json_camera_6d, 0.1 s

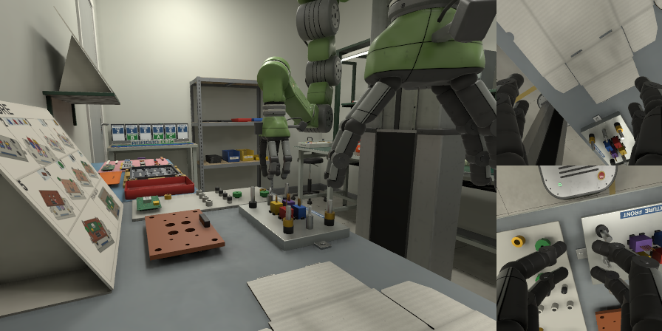R 70 19 729, 1 99 15, 24 14 -96, 29, tips 18 -22 147, 18 23 146, -18 22 146, -18 -23 146. L 165 9 277, 1 99 16, -98 -2 19, 126, tips 18 74 147, 18 -74 147, -18 -74 147, -18 74 147. Base. Camera 228, -1 -99 -16
{"right": {"position": [0.070, 0.019, 0.729], "rotation": [0.971, -0.049, 0.234, 0.238, 0.137, -0.961], "gripper": 0.029, "thumb": [0.018, -0.022, 0.147], "index": [0.018, 0.023, 0.146], "middle": [-0.018, 0.022, 0.146], "ring": [-0.018, -0.023, 0.146]}, "left": {"position": [0.165, 0.009, 0.277], "rotation": [-0.192, 0.157, -0.969, -0.981, -0.024, 0.190], "gripper": 0.126, "thumb": [0.018, 0.074, 0.147], "index": [0.018, -0.074, 0.147], "middle": [-0.018, -0.074, 0.147], "ring": [-0.018, 0.074, 0.147]}, "base": [0.000, 0.000, 0.000]}

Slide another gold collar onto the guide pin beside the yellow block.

{"right": {"position": [0.050, 0.016, 0.783], "rotation": [0.995, 0.006, -0.101, -0.100, 0.163, -0.982], "gripper": 0.030, "thumb": [0.018, -0.022, 0.147], "index": [0.018, 0.024, 0.147], "middle": [-0.018, 0.022, 0.146], "ring": [-0.018, -0.023, 0.146]}, "left": {"position": [0.165, 0.009, 0.277], "rotation": [-0.192, 0.157, -0.969, -0.981, -0.023, 0.191], "gripper": 0.126, "thumb": [0.018, 0.074, 0.147], "index": [0.018, -0.074, 0.147], "middle": [-0.018, -0.074, 0.147], "ring": [-0.018, 0.074, 0.147]}, "base": [0.000, 0.000, 0.000]}
